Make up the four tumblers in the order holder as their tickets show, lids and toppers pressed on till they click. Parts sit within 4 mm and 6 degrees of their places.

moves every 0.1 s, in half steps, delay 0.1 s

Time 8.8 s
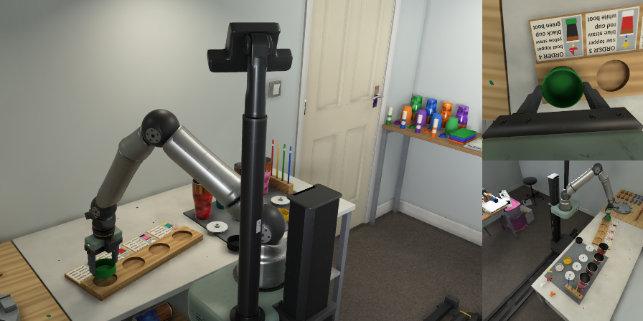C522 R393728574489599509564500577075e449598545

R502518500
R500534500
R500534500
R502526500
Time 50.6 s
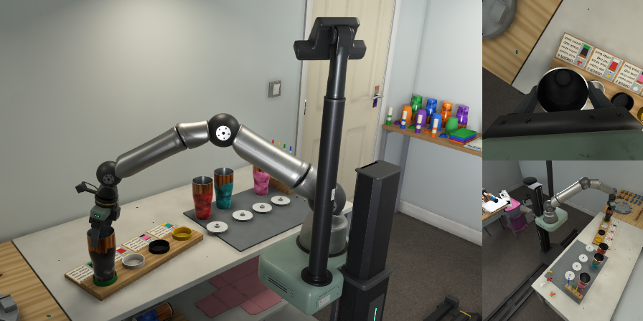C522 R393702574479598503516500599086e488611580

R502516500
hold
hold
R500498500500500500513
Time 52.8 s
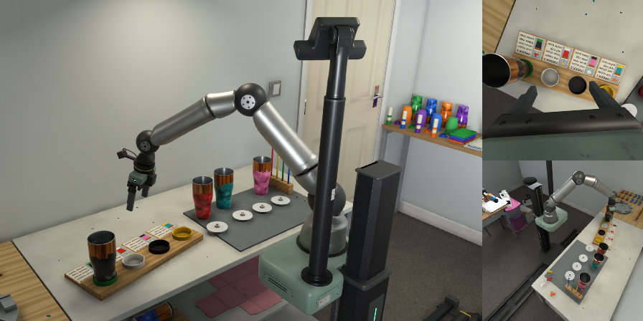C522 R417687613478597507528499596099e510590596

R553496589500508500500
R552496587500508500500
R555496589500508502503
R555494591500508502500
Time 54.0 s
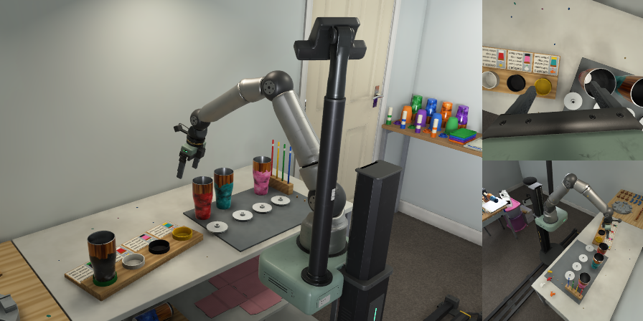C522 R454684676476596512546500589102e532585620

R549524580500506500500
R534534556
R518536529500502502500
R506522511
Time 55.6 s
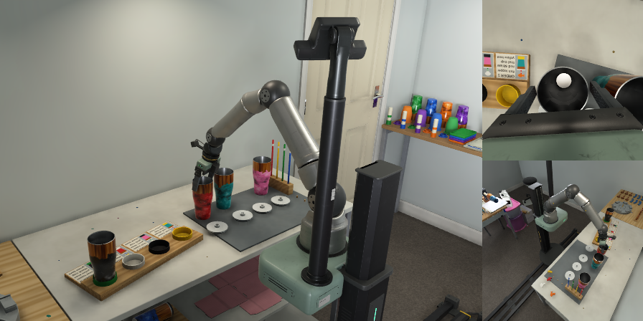C522 R464708691476596513549500587102e530596633

R500500500500500500460
R500500500500500500460
R500500500500500500460
R500500500500500500490
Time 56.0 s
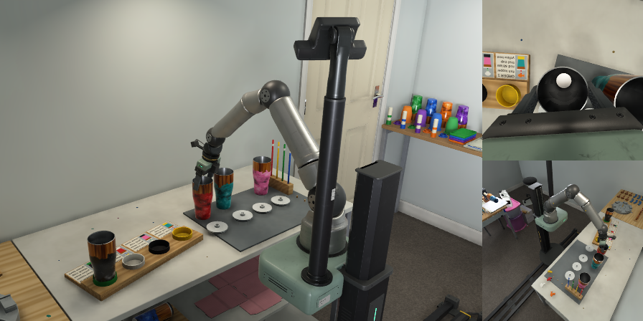C522 R464708691475596513549500587085e530596633

R500500500500500500490
R500500500500500500490
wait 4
R497476495
R491452486
R476444460502498500500
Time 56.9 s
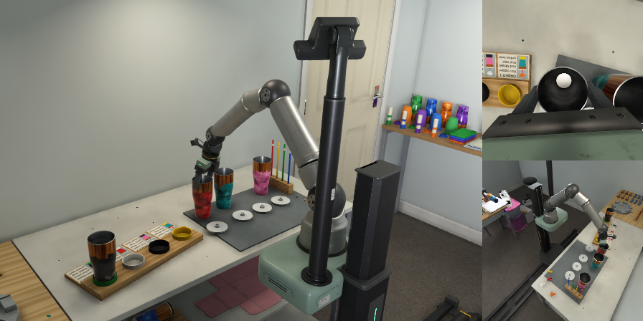C522 R464703690476596513549500587085e531594631

R462452432502496500500
R452470416500496500500
R452484412498494500500
R449494410
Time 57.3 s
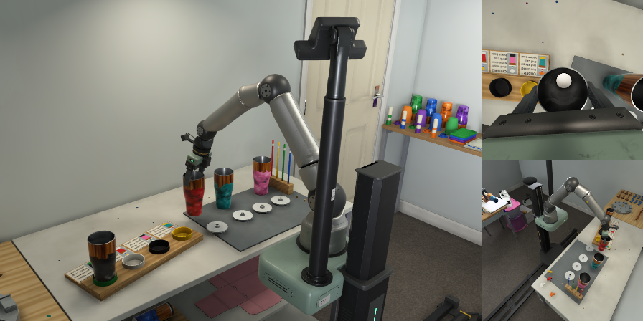C522 R455696675475596513547500588085e529589622

R449494410500496500500
R449496410500494500500
R449496410500494500500
R449496410500496500500
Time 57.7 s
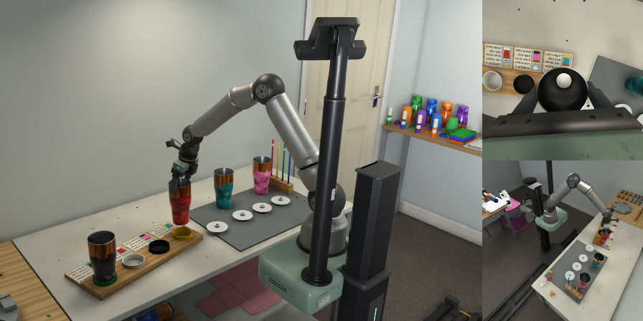C522 R442695653475596512543500590085e522586611

R449494410500496500500
R450494412500494500500
R449494410500494500500
R449496408500494500500
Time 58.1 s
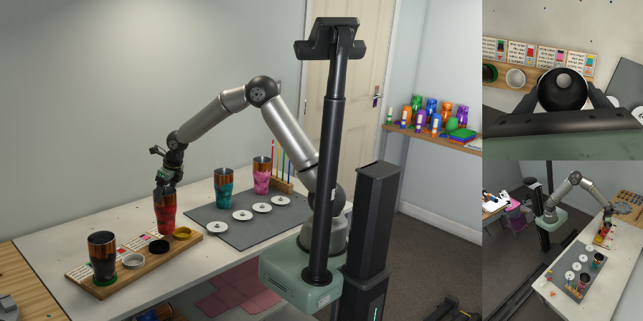C522 R431694633475596511539500592085e516587602

R449496410
R449496410500496502500
R449496410500494502500
R452498412498494500500
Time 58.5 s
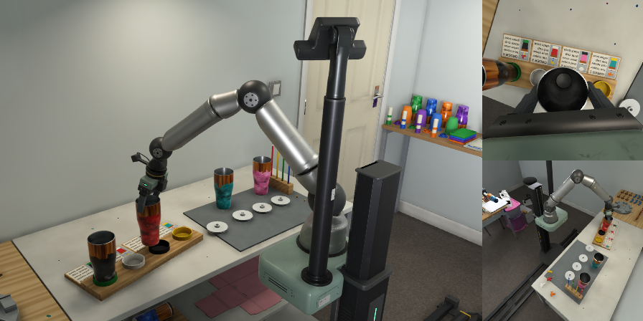C522 R420694613474596510536499593085e510589593

R452502416498494500500
R462510434
R475512456
R490508480
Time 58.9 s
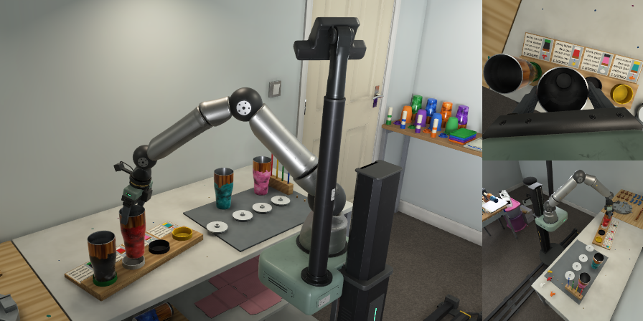C522 R411696598474596509534500594085e504593587

hold
hold
hold
R500510502
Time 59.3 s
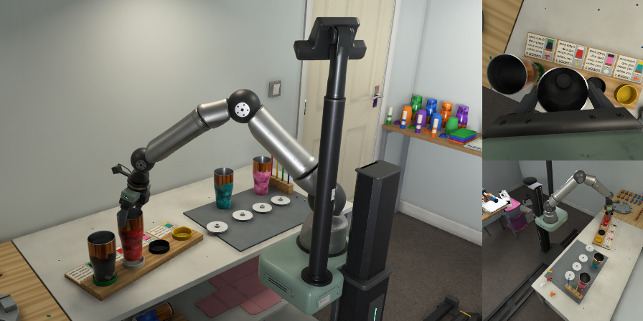C522 R411696598474596509533500594085e504593586

R500522502
R500528502
R500526500
R500526500
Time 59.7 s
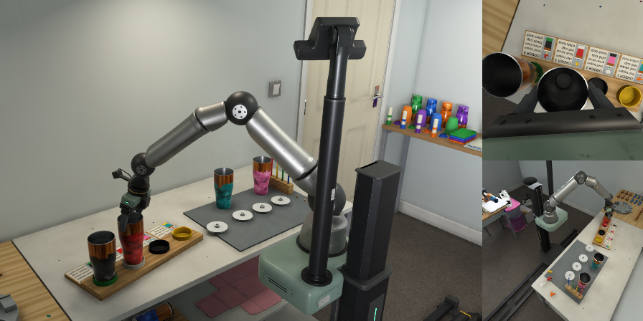C522 R411702598474596509533500594085e501595586

R500526500
R500516500
R500504500
hold
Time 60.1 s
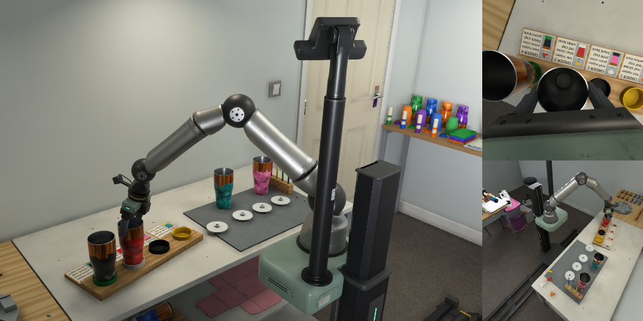C522 R411705598474596509533500594085e500597586

hold
R500504500500500500513
hold
hold
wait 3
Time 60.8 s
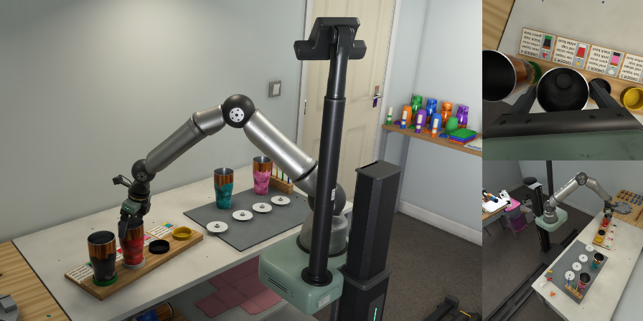C522 R411706598474596509533500594098e500597587

R500472500
R505444503
R522432526
R542440555
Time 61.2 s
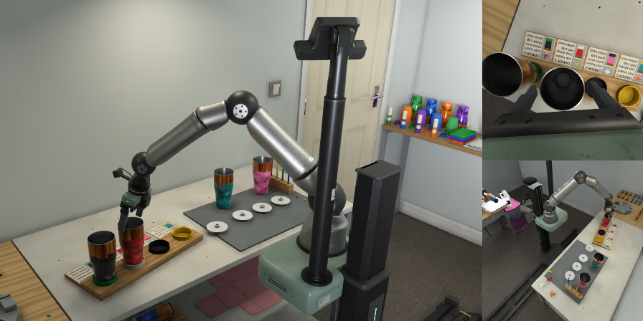C522 R412698599473596509533500594098e502594587

R556456574500506500500
R562474583502510500500
R564486585502512500500
R565490589500512500500
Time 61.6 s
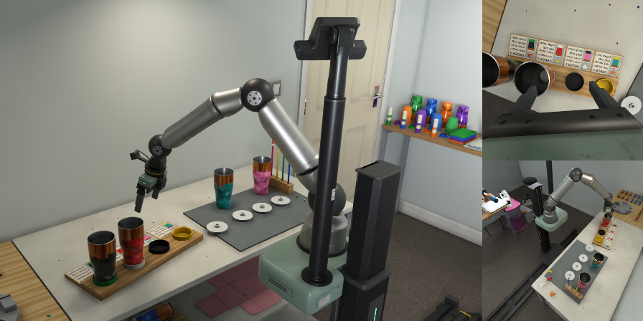C522 R426689618474596512539500592098e516584593

R567494589500510500500
R565498587500508502500
R565496587502508502500
R567496589502508500500
